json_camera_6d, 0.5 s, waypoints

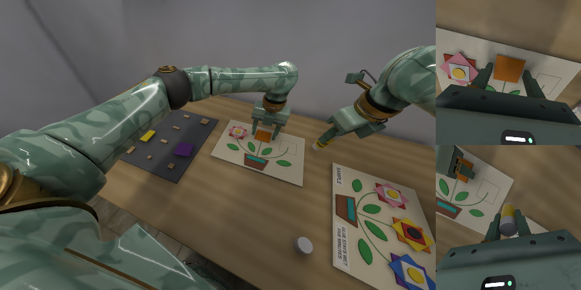R 319 -22 421, -1 44 90, 95 -28 15, 29. L 174 -42 557, 1 66 75, 92 28 -26, 64. Base. Head 32 49. Camera 413, 0 -66 -75
{"right": {"position": [0.319, -0.022, 0.421], "rotation": [-0.314, -0.856, 0.411, 0.949, -0.276, 0.150], "gripper": 0.029}, "left": {"position": [0.174, -0.042, 0.557], "rotation": [0.386, -0.696, 0.606, 0.922, 0.284, -0.261], "gripper": 0.064}, "base": [0.000, 0.000, 0.000], "head": [0.551, 0.850]}

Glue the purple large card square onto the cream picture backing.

{"right": {"position": [0.320, -0.022, 0.422], "rotation": [-0.314, -0.855, 0.414, 0.949, -0.275, 0.152], "gripper": 0.019}, "left": {"position": [0.170, -0.054, 0.541], "rotation": [0.382, -0.700, 0.604, 0.924, 0.280, -0.260], "gripper": 0.064}, "base": [0.000, 0.000, 0.000], "head": [0.550, 0.850]}
